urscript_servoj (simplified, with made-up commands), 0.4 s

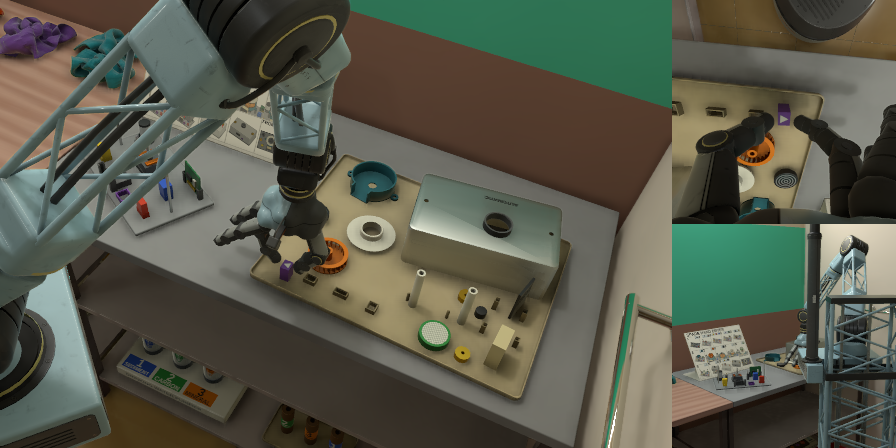R joints 19 39 41 127 -45 32 -74, 542 147 908, -4 3 -100, -65 75 5, 26, tips 0 -26 175, 30 125 157, 0 24 178, -30 124 157. Torso joints 551. Base. Camera 196 -561 1823, 37 59 -72, 89 -44 9
servoj([0.3329, 0.6825, 0.7214, 2.2088, -0.7932, 0.5579, -1.2978])
rq_move(211)
set_thumb([0.000, -0.026, 0.175])
set_index([0.030, 0.125, 0.157])
set_middle([0.000, 0.024, 0.178])
set_ring([-0.030, 0.124, 0.157])
set_torso([0.551])
set_base([0.000, 0.000, 0.0000])

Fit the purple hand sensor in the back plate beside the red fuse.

servoj([0.3039, 0.7043, 0.6853, 2.2085, -0.8248, 0.5298, -1.2706])
set_thumb([0.000, -0.026, 0.176])
set_index([0.030, 0.125, 0.156])
set_middle([0.000, 0.023, 0.178])
set_ring([-0.030, 0.125, 0.157])
set_base([0.000, 0.000, 0.0001])
